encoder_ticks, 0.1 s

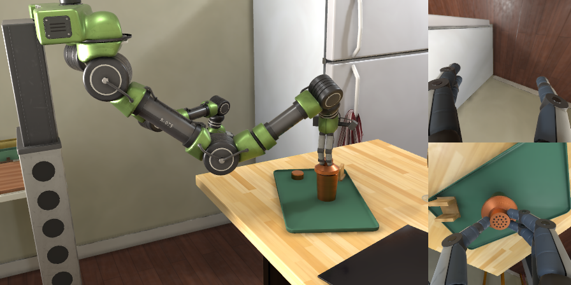R joints 17 44 81 -145 101 -48, 697 -349 1053, -1 -1 -100, -71 -71 2, 27, tips 0 -23 145, 12 21 147, -12 21 147. L joints 18 36 57 -13 -103 -16, 688 442 830, 45 16 -88, -89 4 -45, 126, tips 0 75 145, 12 -74 147, -12 -74 147. Torso joints 616. Base. Camera -115 -1489 1588, 34 88 -33, 93 -38 -4
2244,2551,2964,396,3202,1501,27,0,-23,145,12,21,147,-12,21,147,2251,2459,2700,1904,874,1863,126,0,75,145,12,-74,147,-12,-74,147,616,0,0,2048

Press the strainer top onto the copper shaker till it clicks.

2246,2545,2955,394,3189,1490,12,0,-13,141,12,14,144,-12,12,144,2251,2459,2701,1904,874,1862,126,0,75,145,12,-74,147,-12,-74,147,616,0,0,2048
